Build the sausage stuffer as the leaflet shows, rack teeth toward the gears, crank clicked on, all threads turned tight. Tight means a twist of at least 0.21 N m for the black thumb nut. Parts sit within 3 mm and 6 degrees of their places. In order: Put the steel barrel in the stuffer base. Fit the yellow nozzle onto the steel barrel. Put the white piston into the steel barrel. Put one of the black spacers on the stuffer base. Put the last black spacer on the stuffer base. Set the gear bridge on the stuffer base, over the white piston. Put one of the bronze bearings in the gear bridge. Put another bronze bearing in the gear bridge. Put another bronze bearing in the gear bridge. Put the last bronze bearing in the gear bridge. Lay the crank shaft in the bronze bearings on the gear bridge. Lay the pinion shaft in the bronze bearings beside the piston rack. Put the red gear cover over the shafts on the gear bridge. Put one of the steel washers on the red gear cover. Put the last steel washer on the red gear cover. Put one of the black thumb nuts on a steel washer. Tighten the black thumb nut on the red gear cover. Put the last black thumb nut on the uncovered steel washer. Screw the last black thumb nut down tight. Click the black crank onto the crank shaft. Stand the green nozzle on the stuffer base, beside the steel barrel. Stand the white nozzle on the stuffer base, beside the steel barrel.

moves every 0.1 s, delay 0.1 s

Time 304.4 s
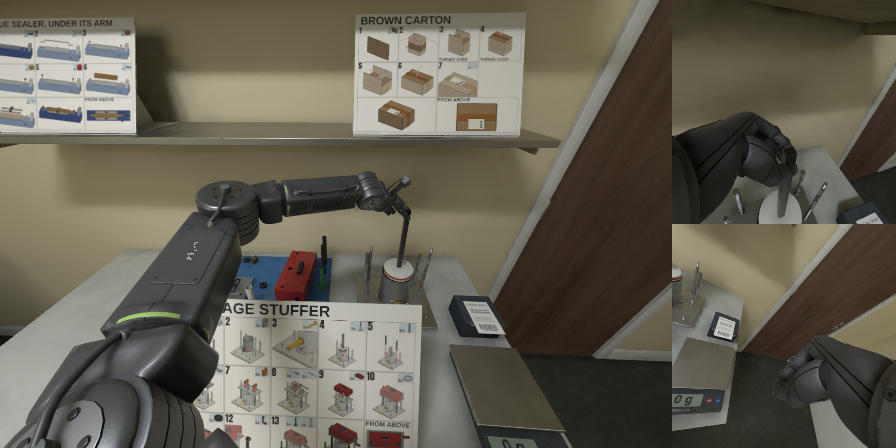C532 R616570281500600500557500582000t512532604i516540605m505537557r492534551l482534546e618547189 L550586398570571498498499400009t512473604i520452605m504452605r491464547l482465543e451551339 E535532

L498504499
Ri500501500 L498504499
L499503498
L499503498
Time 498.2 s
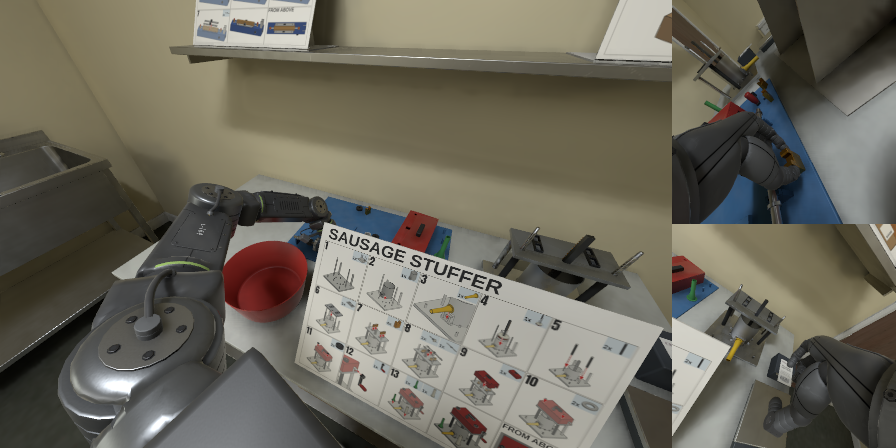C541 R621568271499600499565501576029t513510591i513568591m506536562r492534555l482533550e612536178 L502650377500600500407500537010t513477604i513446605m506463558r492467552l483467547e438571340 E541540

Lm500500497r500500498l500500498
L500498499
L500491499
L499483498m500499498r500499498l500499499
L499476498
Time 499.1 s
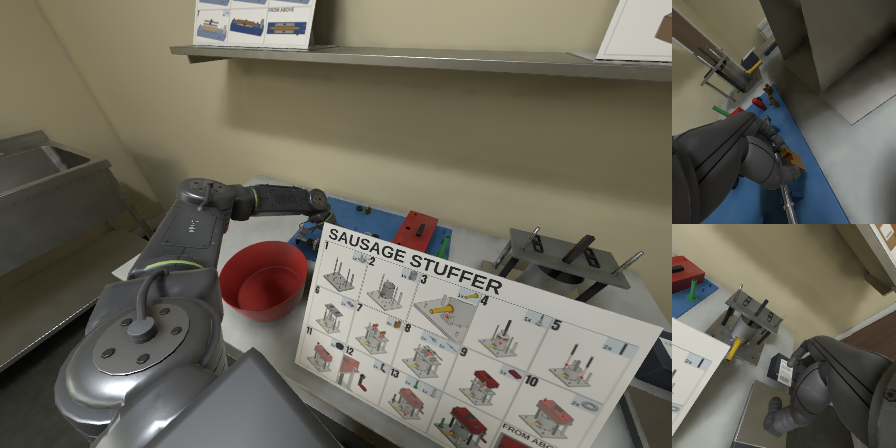C541 R621568271499600499565501576029t513510591i513568591m506536562r492534555l482533550e612536178 L502642377500600500407500537010t513477604i513445605m506462553r492466548l482466544e435567340 E541540

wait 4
Lr500499499
hold
hold
hold
L501491505500496500500
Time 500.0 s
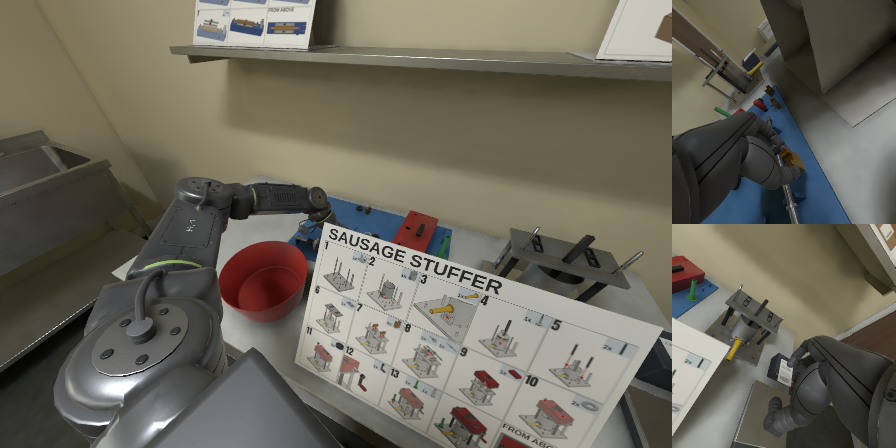C541 R621568271499600499565501576029t513510591i513568591m506536562r492534555l482533550e612536178 L502641377500600500407500537010t513477604i513446605m506462553r491464547l482465543e435567340 E541540

L504482512500491500500
L506472520500484500500e503487503
L508465526501479500500
L509460528501476500500
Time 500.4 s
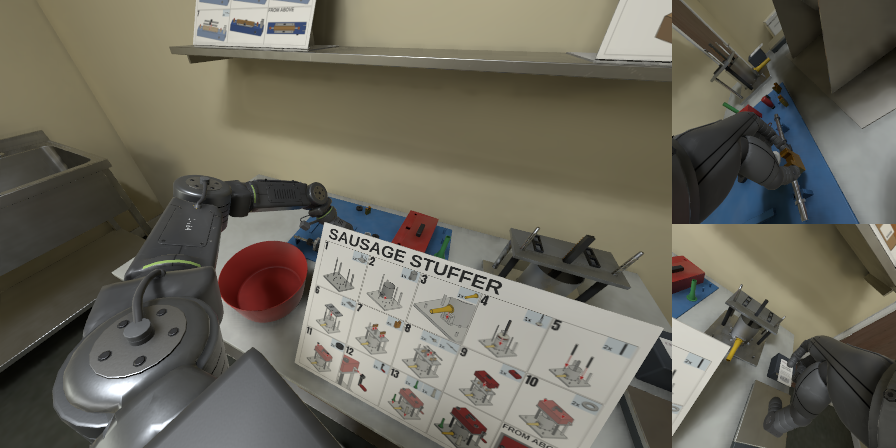C541 R621568271499600499565501576029t513510591i513568591m506536562r492534555l482533550e612536178 L503637380500600500404500529010t513477604i513446605m506462553r491464547l482465543e435565340 E541540

L510458528501475500500
L510457523500475499500
L509457516500475499500
L507458506500475499500
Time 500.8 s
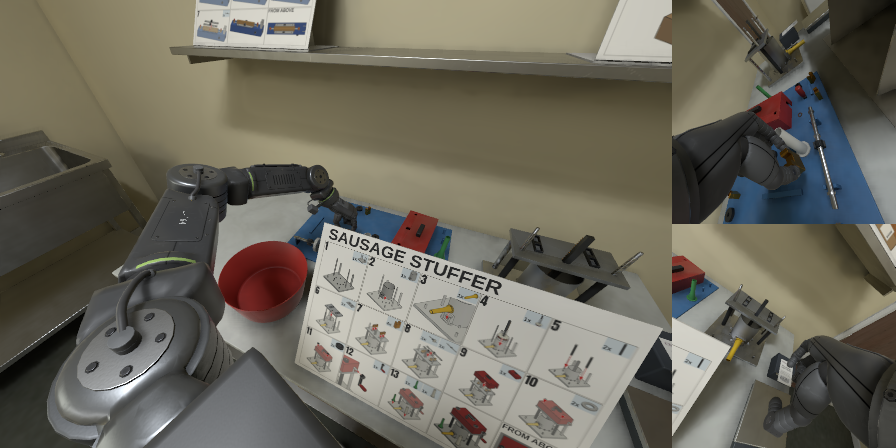C541 R621568271499600499565501576029t513510591i513568591m506536562r492534555l482533550e612536178 L507625389500600500400500503010t513477604i513446605m506462553r491464547l482465543e435560340 E541540

L506458498501474500500
L506458488501474500500e483479492
L505458481500475500500e481480490
L505458476500475499500e482482490
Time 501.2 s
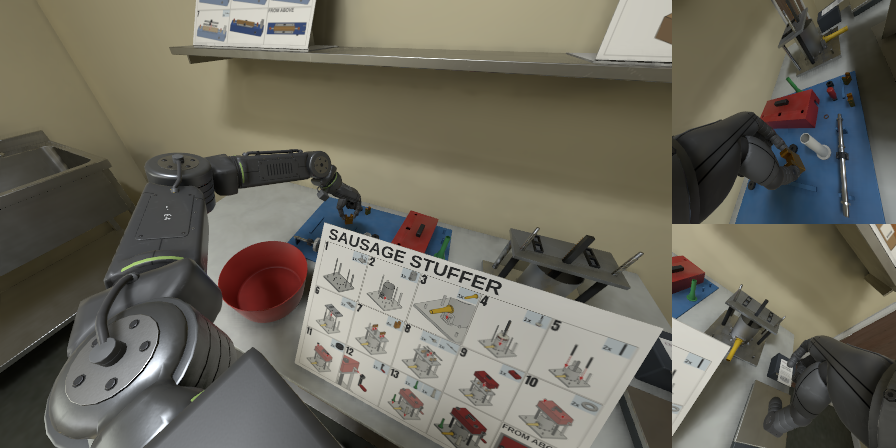C541 R621568271499600499565501576029t513510591i513568591m506536562r492534555l482533550e612536178 L509611390500600500403500474010t513477604i513446605m506462553r491464547l482465543e430554339 E541540

L504459474500475499500
L503463475500477499500
L503470479500481499500
L502480486500488500500
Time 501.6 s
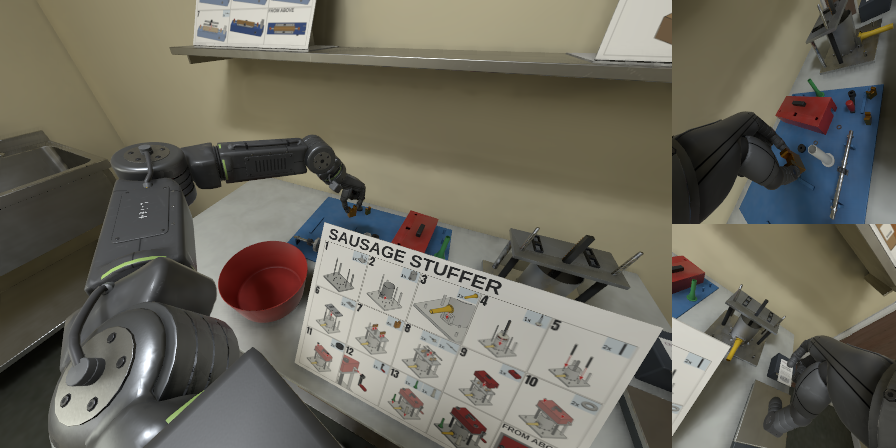C541 R621568271499600499565501576029t513510591i513568591m506536562r492534555l482533550e612536178 L510598383500600501414501449010t513477604i513446605m506462553r491464547l482465543e424549335 E541540

hold
hold
hold
hold
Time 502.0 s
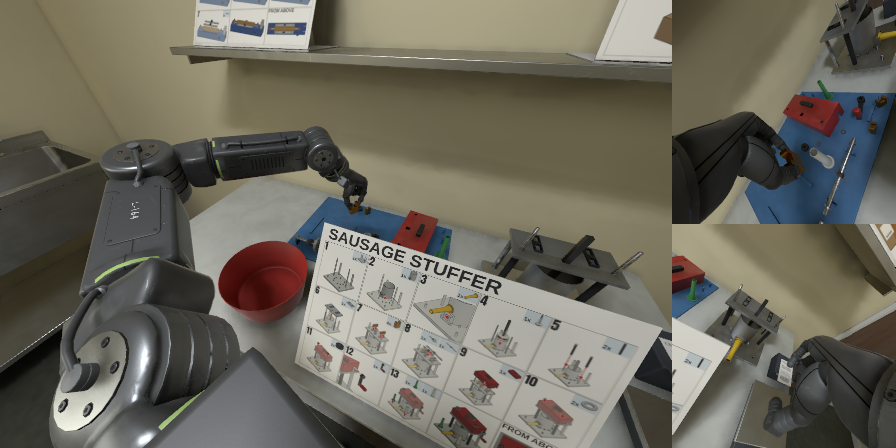C541 R621568271499600499565501576029t513510591i513568591m506536562r492534555l482533550e612536178 L511594380500600501420501440010t513477604i513446605m506462553r491464547l482465543e423548335 E541540

hold
hold
hold
L500499498
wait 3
R499499499
R499494499e500495501 L499494499e501494501
R499486499e500487501 L499486499e501486501
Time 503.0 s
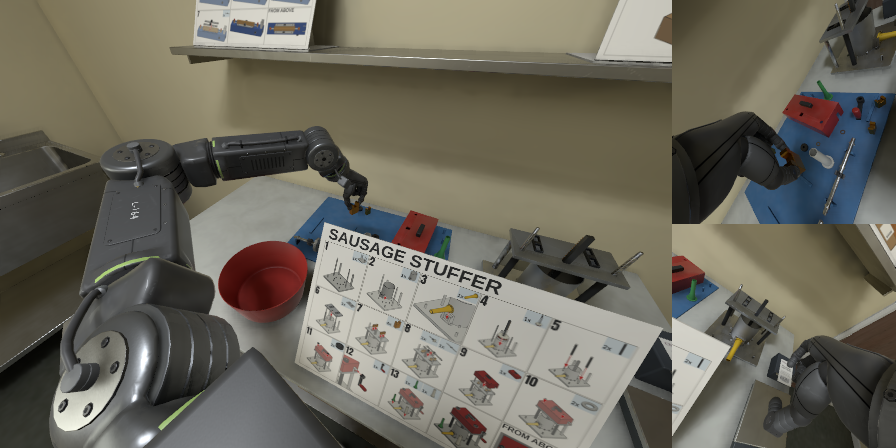C541 R621568271499600499565501576029t513510591i513568591m506536562r492534555l482533550e612536178 L511594379500600501420501440010t513477604i513446605m506462553r491464547l482465543e423548335 E541540

R500477499e500478501 L499476499e501478501
R499469498e500472501 L500468498e502472501
R499465498e500470502 L500465498e502470501
R499467498e500470502 L500467499e502470501
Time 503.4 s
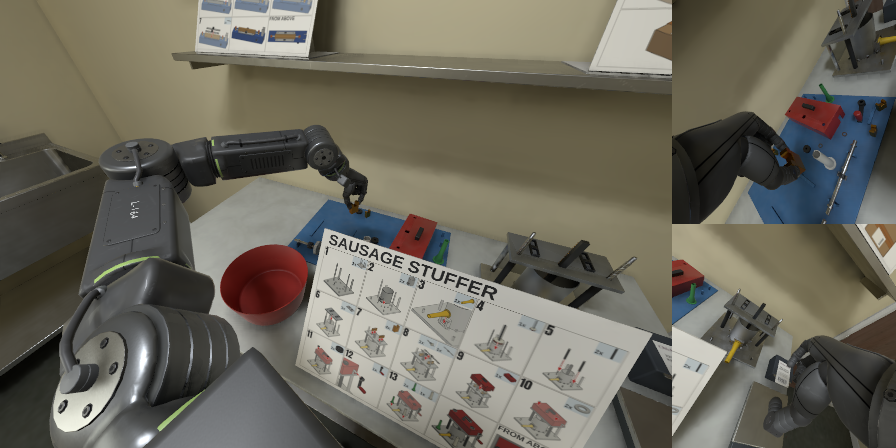C541 R621567271499600499565501576029t513510591i513568591m506536562r492534555l482533550e612536178 L511593379500600501420501440010t513477604i513446605m506462553r491464547l482465543e423547334 E541540

R500471499e500471501 L499470499e502471501
R500477499e501474501 L499477499e501473501
Re501481501 L499485499e502480500
hold
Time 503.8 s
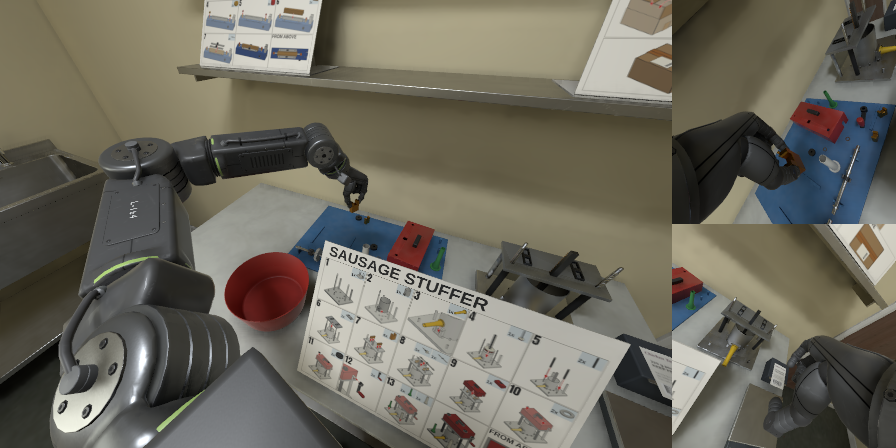C541 R621567271499600499565501576029t513510591i513568591m506536562r492534555l482533550e612536178 L511592379500600501420501440010t513477604i513446605m506462553r491464547l482465543e423547335 E541540

hold
L500498499
hold
hold
B501497496
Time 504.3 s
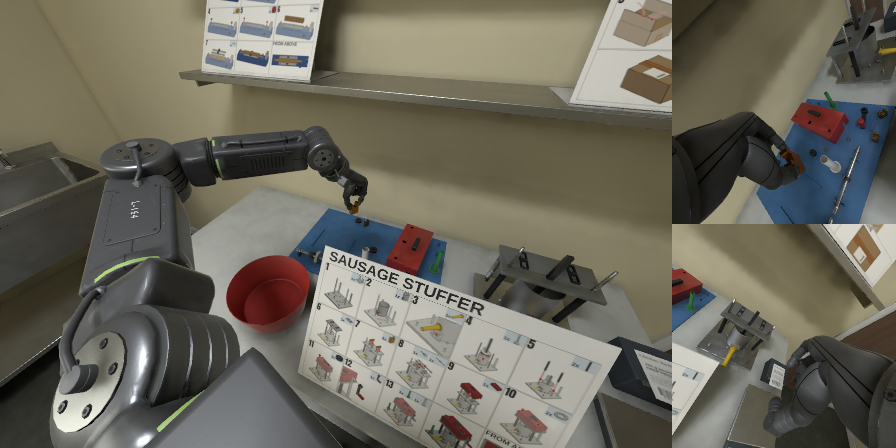C541 R621568271499600499565501576029t513510591i513568591m506536562r492534555l482533550e612536178 L511594379500600501420501440010t513477604i513446605m506462553r491464547l482465543e423547335 E541540

B504489482
B507478464
B509469449
B510463441
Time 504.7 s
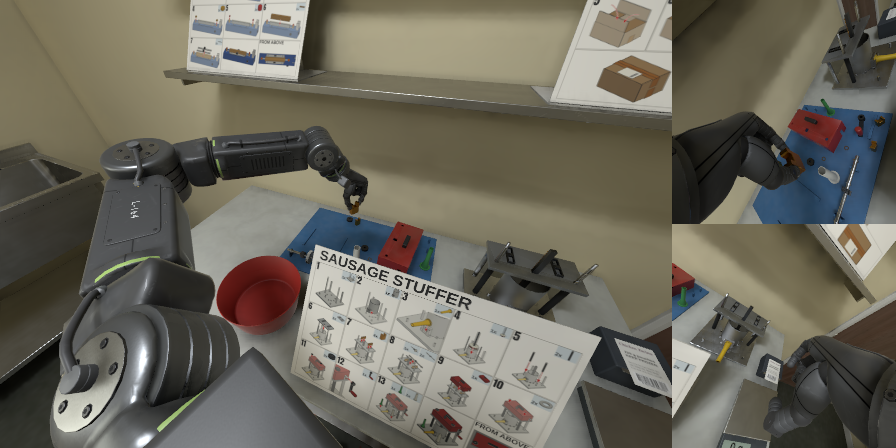C541 R622567270500600499565501576029t513510591i513568591m506536562r492534555l482533550e615536177 L512594379501600500420501440010t513477604i513446605m506462553r491464547l482465543e426547333 E541540

B511462440
B510466445
B508474457
B504485474
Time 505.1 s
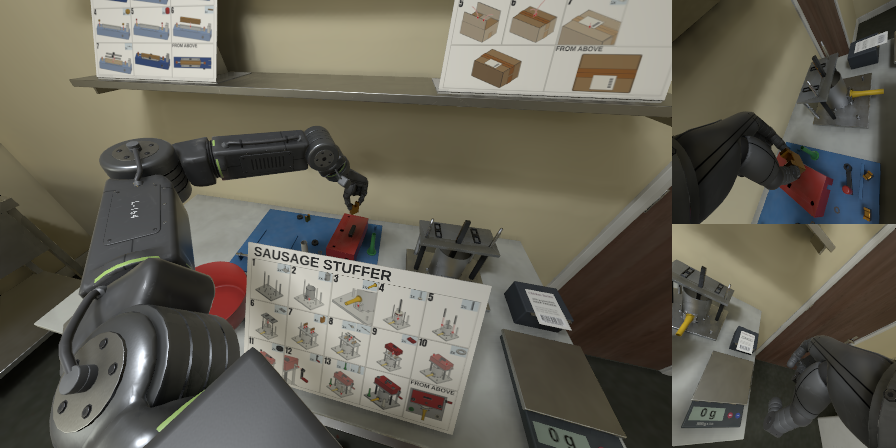C540 R621569271499600499565501576029t513510591i513568591m506536562r492534555l482533550e609536178 L510593379500600501420500440010t513477604i513446605m506462553r491464547l482465543e421547335 E540540

B503493487
L494501502499500499500 B507491483
B514483467
B521474451
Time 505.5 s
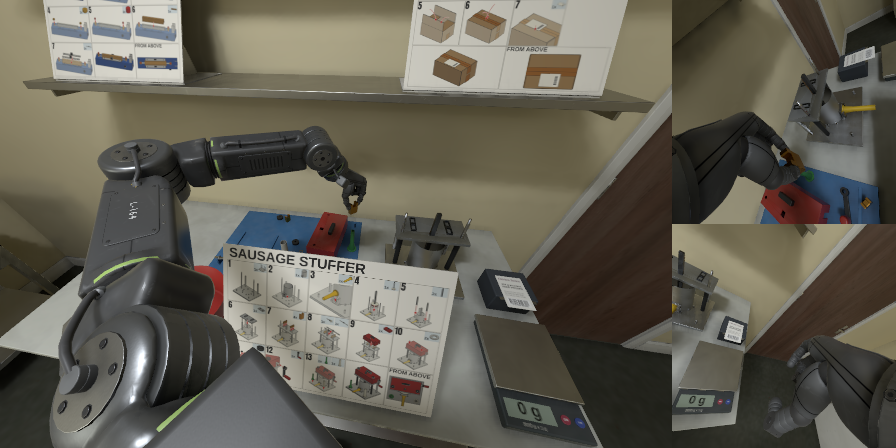C541 R621567271500600499565501576029t513510591i513568591m506536562r492534555l482533550e613536178 L511593380501600501420501440010t513477604i513446605m506462553r491464547l482465543e425548335 E541540

B525468442
B525466440
B522470445
B517478458
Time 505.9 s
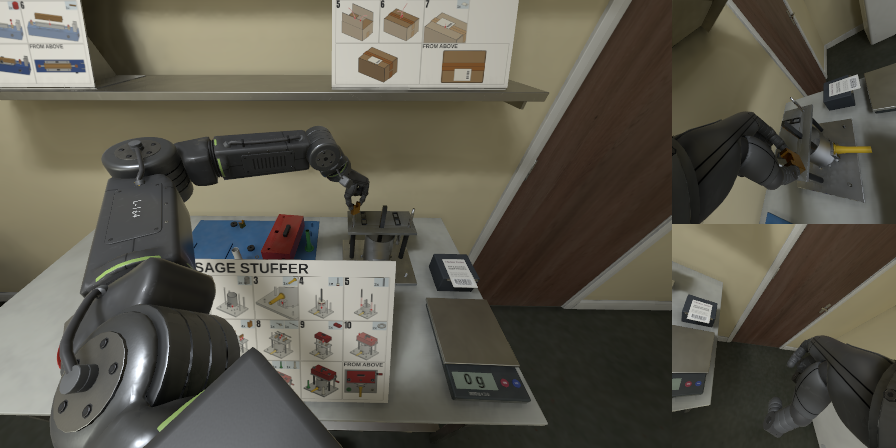C541 R622569270499600499565502576029t513510591i513568591m506536562r492534555l482533550e610537177 L511594379500600500420500441010t513477604i513446605m506462553r491464547l482465543e423547334 E541540

B510488476
hold
hold
hold
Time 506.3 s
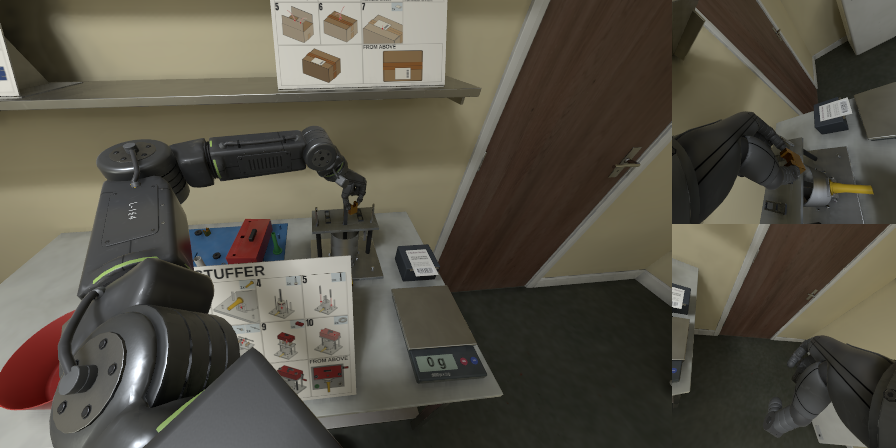C540 R620568271499600500565501576029t513510591i513568591m506536562r492534555l482533550e610536178 L510593379500600501420500440010t513477604i513446605m506462553r491464547l482465543e421548335 E540540

hold
hold
hold
hold
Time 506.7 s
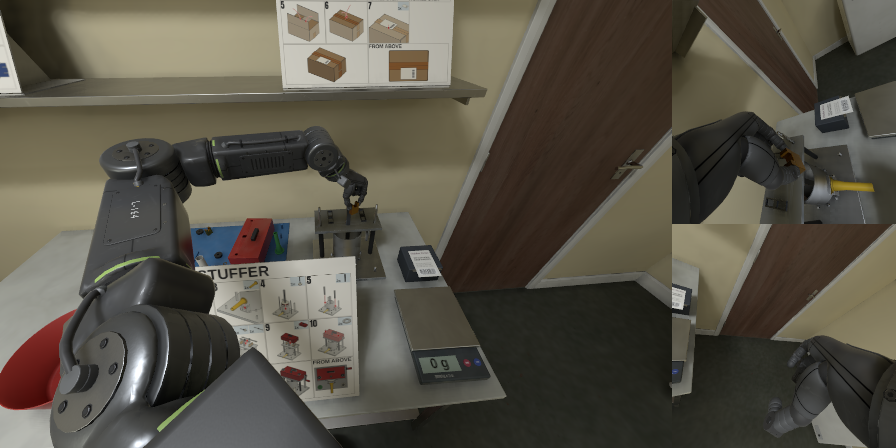C541 R621568271499600499565501576029t513510591i513568591m506536562r492534555l482533550e612536178 L511594379500600500420500440010t513477604i513446605m506462553r491464547l482465543e423547334 E541540

Lt500485496
hold
hold
hold
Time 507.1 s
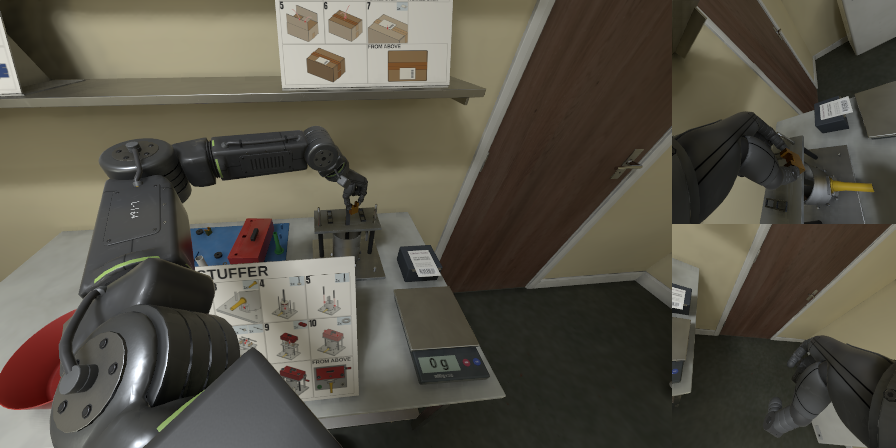C541 R621568271499600499565501576029t513510591i513568591m506536562r492534555l482533550e612536178 L511594379500600500420501440010t512477604i513446605m506462553r491464547l482465543e423547334 E541540

hold
L501500504500495500500
L503501510500490500500
L505503517500483500500
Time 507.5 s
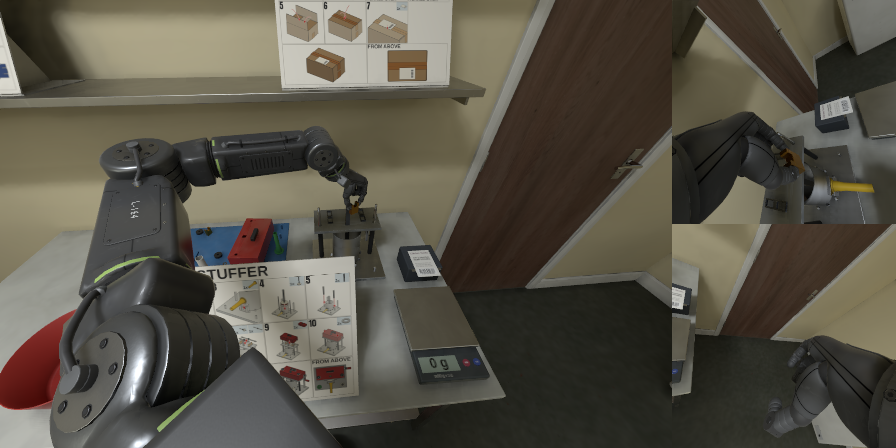C541 R621568271499600499565501576029t513510591i513568591m506536562r492534555l482533550e612536178 L511594380500600500420500440010t512477604i513446605m506462553r491464547l482465543e423547335 E541540

L507504522500479500500
L509505524501476500500
L509506526501474500500
L509508526501474500500
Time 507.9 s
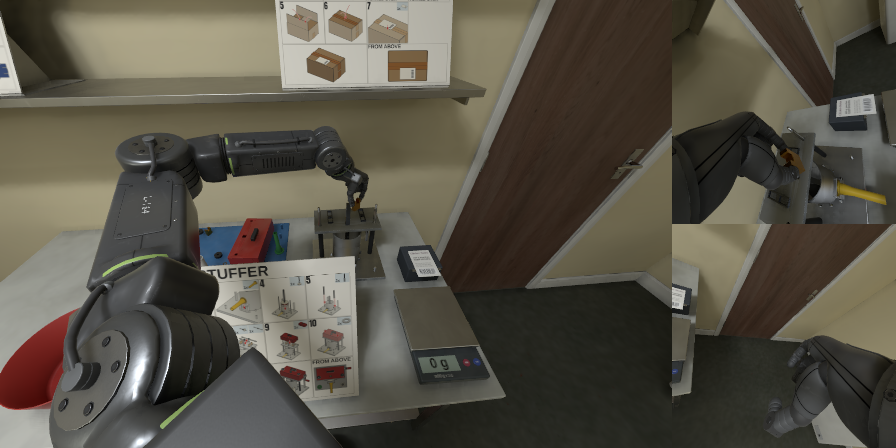C541 R621568271499600499565501576029t513510591i513568591m506536562r492534555l482533550e612536178 L513595386500600500434500425010t512477604i513446605m506462553r491464547l482465543e429546337 E541540

L509511526501474500500
L508518526501474500500e535497511
L509523526501474500500
L508530527501474500500
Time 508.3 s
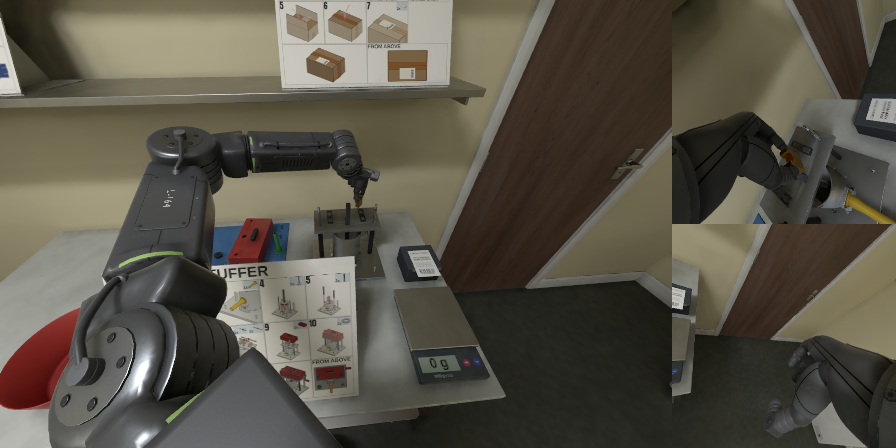C541 R621568271499600499565501576029t513510591i513568591m506536562r492534555l482533550e612536178 L516599395500600500459500409010t512477604i513446605m506462553r491464547l482465543e438545341 E541540

L509534527501474500500
L509538527501473500500
L509538525501474500500t502485495
L507535522501477500500
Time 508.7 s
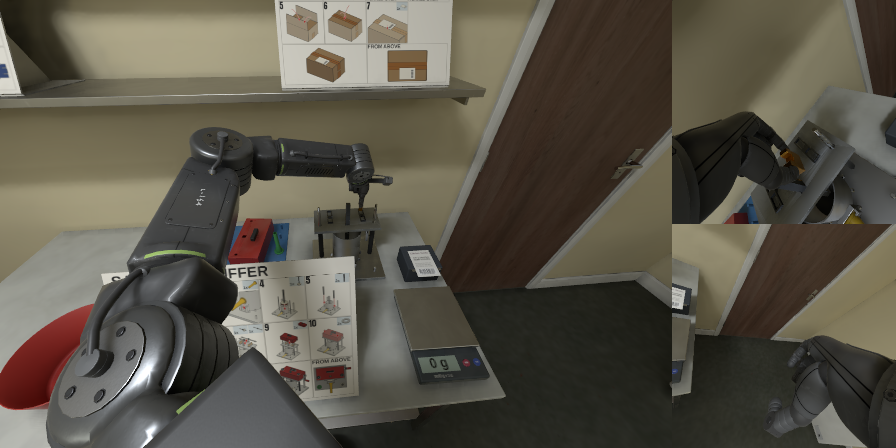C541 R621568270499600499565501576029t513510591i513568591m506536562r492534555l482533550e612536178 L519609404500600499486500401010t512477604i513446605m506462553r491464547l482465543e451547344 E541540

L505529518501481500500
L503518511501487500500
L501509505
hold
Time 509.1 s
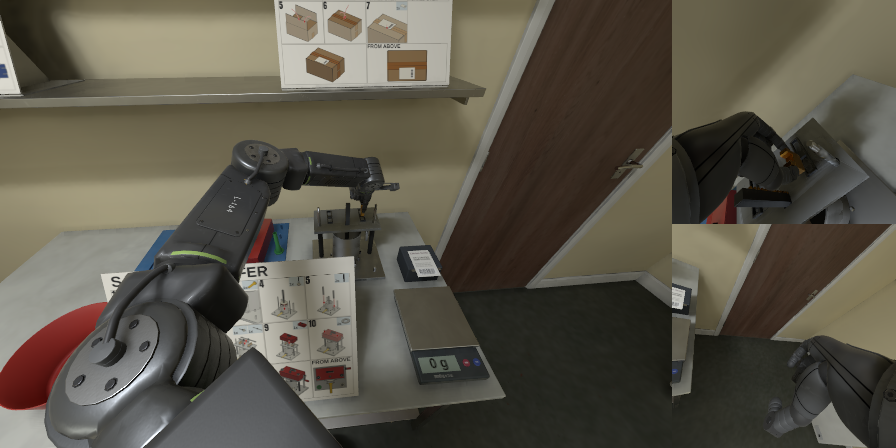C541 R621568270499600499565501576029t513510591i513568591m506536562r492534555l482533550e611536177 L521619411500600500509500400010t512477604i513446605m506462553r491464547l482465543e463553345 E541540

hold
hold
hold
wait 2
L499499500
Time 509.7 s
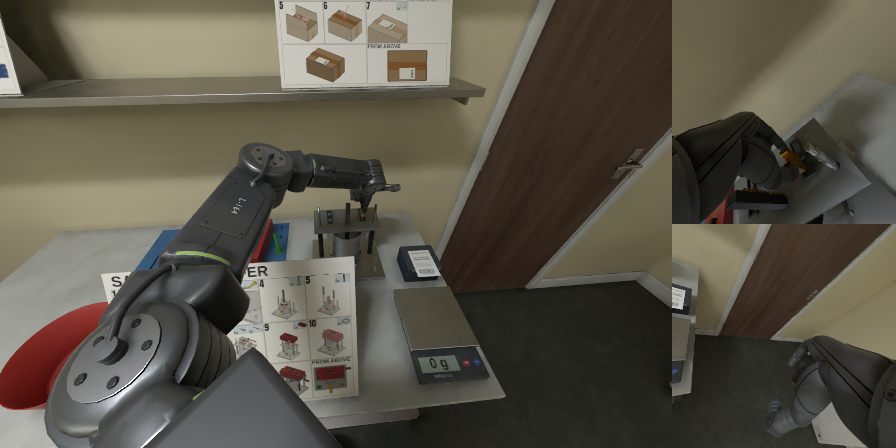C541 R621568270499600499565501576029t513510591i513568591m506536562r492534555l482533550e611536178 L522620411500600500512500401010t512477604i513446605m506462553r491464547l482465543e465554345 E541540

Lt503486496
hold
hold
hold
hold
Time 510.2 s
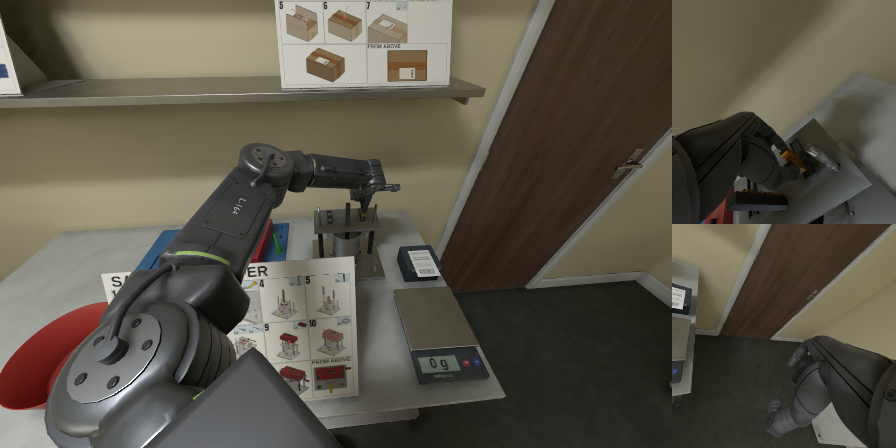C541 R621568270499600499565501576029t513510591i513568591m506536562r492534555l482533550e611536178 L522620411500600500511500401010t514477604i513446605m506462553r491464547l482465543e465554345 E541540

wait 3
L499499499500500499500t500485496
L497501499498501494500e495498500
L496503500496502488500
L494504500494503482500
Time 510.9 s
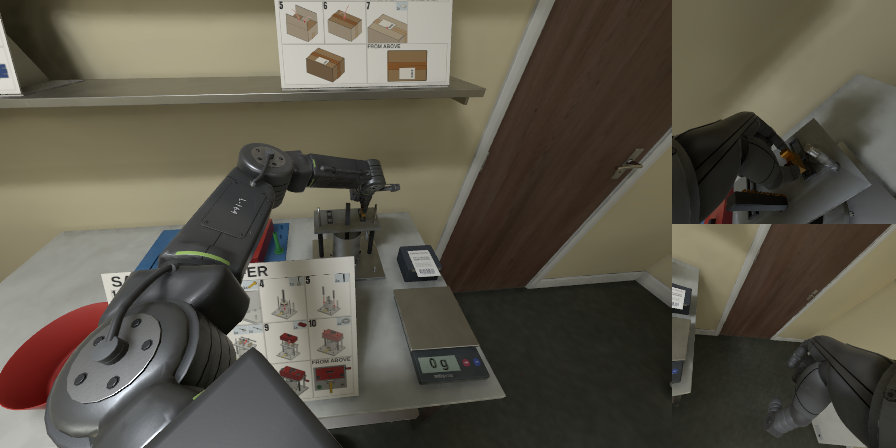C541 R621568270499600499565501576029t513510591i513568591m506536562r492534555l482533550e611536178 L522621411502600500511500401010t513477604i513446605m506462553r491464547l482465543e464554345 E541540

L494505500493503480500
L494505500495502484500
L496504500
L498504499
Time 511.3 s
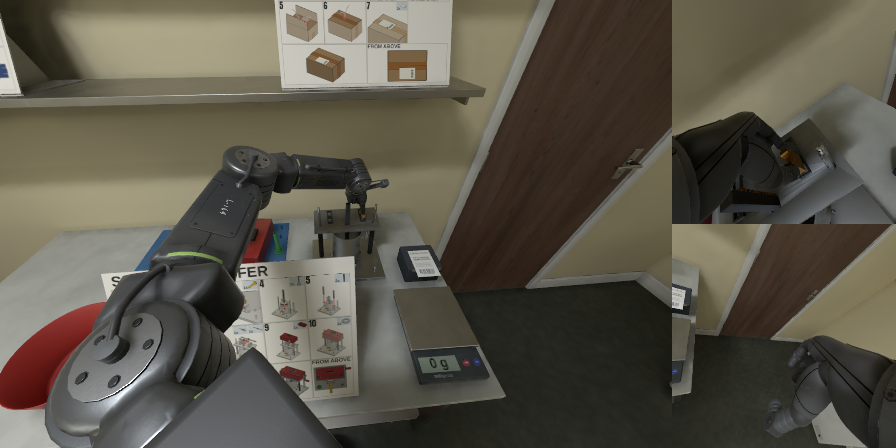C541 R621568270499600499565501576029t513510591i513568591m506536562r492534555l482533550e612536178 L521622412520598493507491401010t513477604i513446605m506462553r491464547l482465543e457555345 E541540

L500503499
L499502500
L497501501
L496500502500500501500
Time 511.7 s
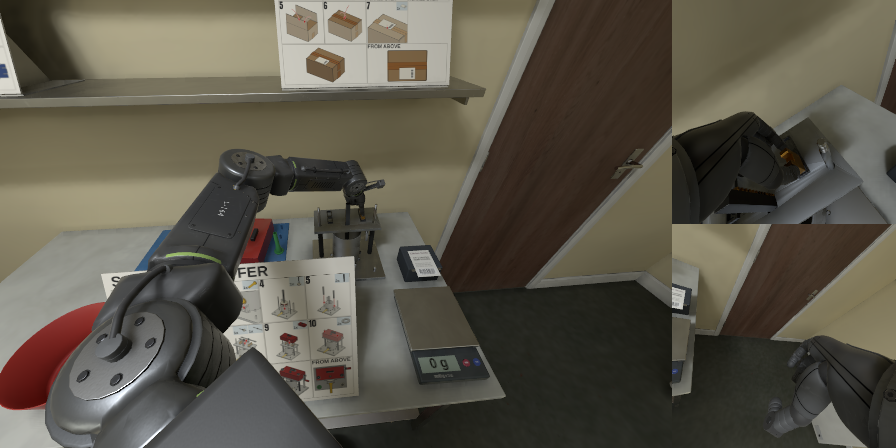C541 R621568270499600499565501576029t513510591i513568591m506536562r492534555l482533550e611536178 L521624412524597492507490401010t513477604i513446605m506462553r491464547l482465543e456556345 E541540

L497500502501499503500
L500500500503499508500
L503501499504499513500
L505501498506499515500
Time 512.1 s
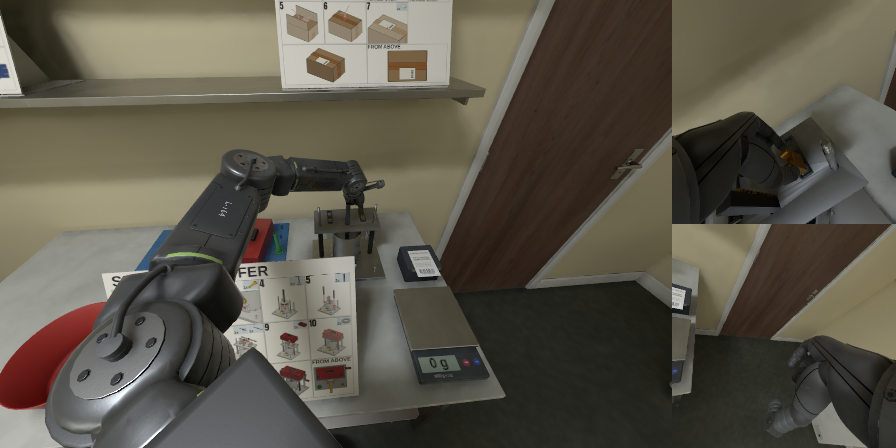C541 R621568270499600499565501576029t513510591i513568591m506536562r492534555l482533550e612536178 L520624413521598493508491401011t513477604i513446605m506462553r491464547l482465543e457556345 E541540

L505502498506499515500
L504503497505499513500
L503503497503500509500
L502503497502500505500
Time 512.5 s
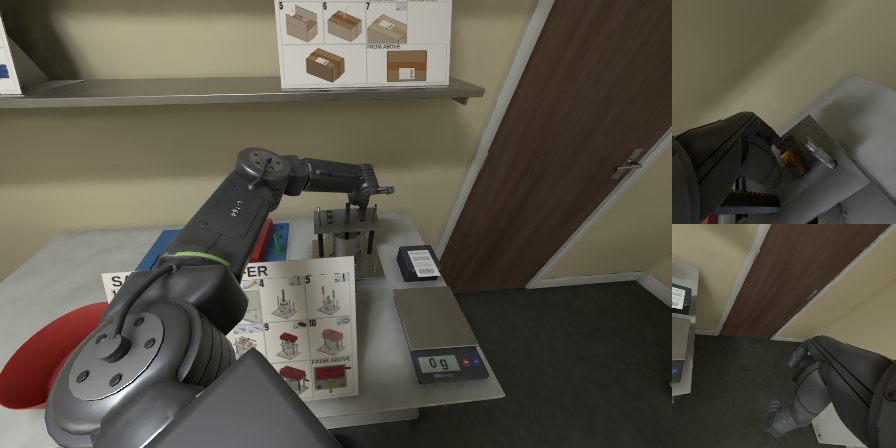C541 R621568271499600499565501576029t513510591i513568591m506536562r492534555l482533550e611536178 L521625412505600498509498400011t513478604i513446605m506462553r491464547l482465543e463556345 E541540

hold
hold
hold
Lt500487497i502511497
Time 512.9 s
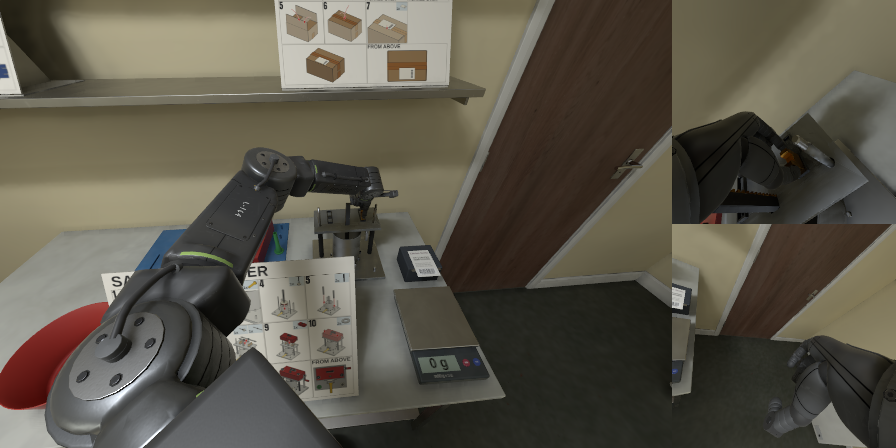C541 R621568270499600499565501576029t513510591i513568591m506536562r492534555l482533550e611536178 L522626412501600500510500400010t513477604i513446605m506462553r491464547l482465543e466556345 E541540

Lt500495499i501504499
Lt500501500i500499500
Lt500501500
Lt500502500i500499500
Lt500502500i500498500
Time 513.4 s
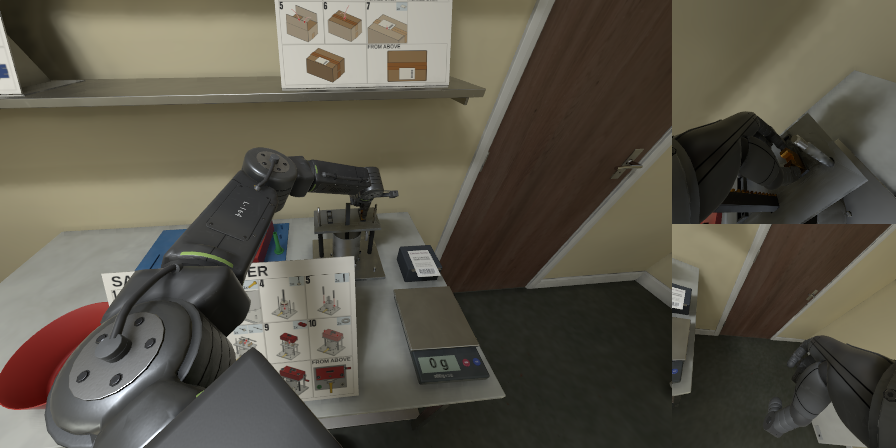C541 R621568270499600499565501576029t513510591i513568591m506536562r492534555l482533550e611536178 L522626412501600500509500400013t513479605i513444605m506462553r491464547l482465543e466556345 E541540

Lt500505500i500495500m500500501r500500501l500500501
Lt500504500m500501505r500500503l500501503
Lt500502500m500502506r500503504
Lm500501506r500501505l501502504
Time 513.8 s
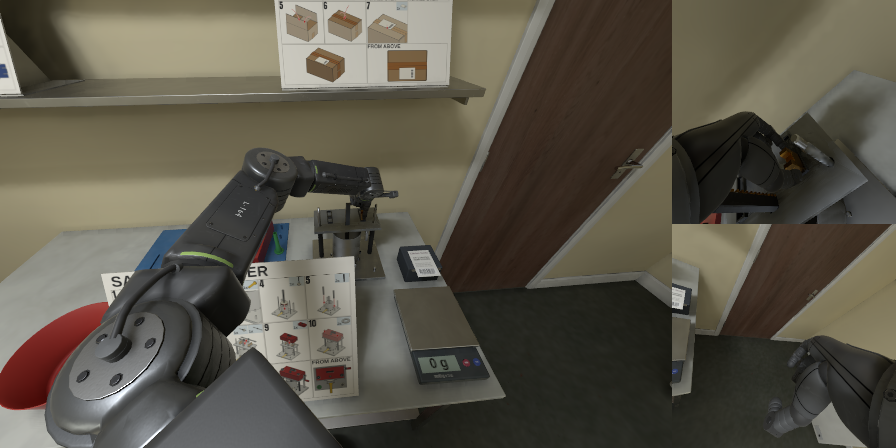C541 R621568270499600499565501576029t513510591i513568591m506536562r492534555l482533550e611536178 L522626412501600500509500400019t513483605i513440605m506463554r491464548l482465544e466556345 E541540

Lm500500505r500501503l500500503
hold
Lr500500502l500500501
Ll500500501
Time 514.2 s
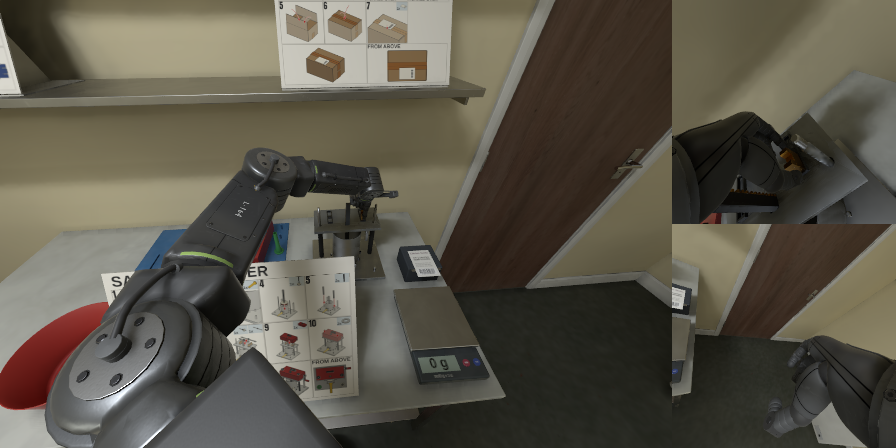C541 R621568270499600499565501576029t513510591i513568591m506536562r492534555l482533550e611536178 L522626412501600500509500400019t513483605i513439605m506464562r492466553l481466548e466556345 E541540

Lr500500502
Lr500500502
Ll501500501
L499495499
L499485499
L499471499t500501500i500498500l500501500
L499456499e495479499
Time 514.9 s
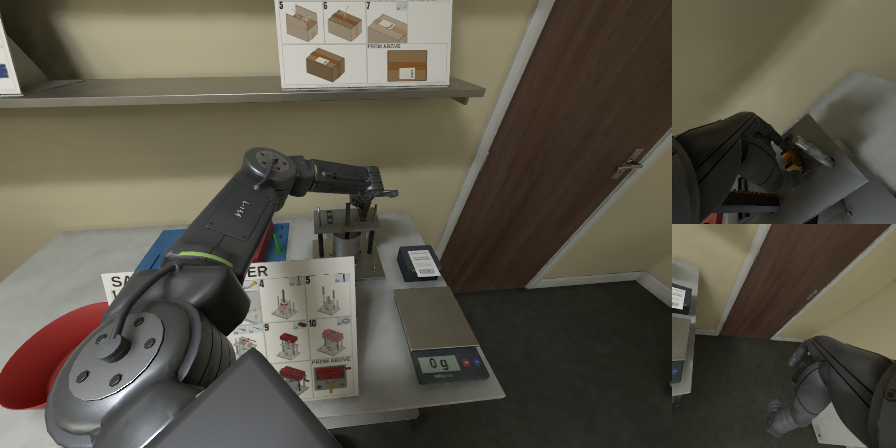C541 R621568270499600499565501576029t513510591i513568591m506536562r492534555l482533550e611536178 L522625411501600500509500400019t513483605i513439605m506464562r492466556l482466550e465555345 E541540

L497444499l500501500e493472498
L492436499500500501500
L479440498501501502500
L459457497502503504500
